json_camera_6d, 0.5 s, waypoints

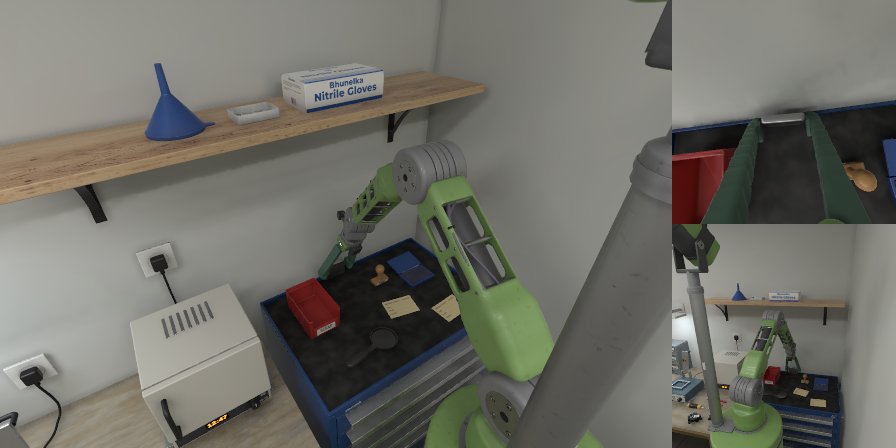R 0 158 1296, -22 53 82, 85 -31 43, 87. Camera 902, -3 -83 -55
{"arm": {"position": [0.000, 0.158, 1.296], "rotation": [-0.484, -0.787, 0.382, 0.847, -0.313, 0.428], "gripper": 0.087}}

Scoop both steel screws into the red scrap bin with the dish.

{"arm": {"position": [0.005, 0.135, 1.262], "rotation": [-0.482, -0.789, 0.380, 0.848, -0.312, 0.429], "gripper": 0.070}}
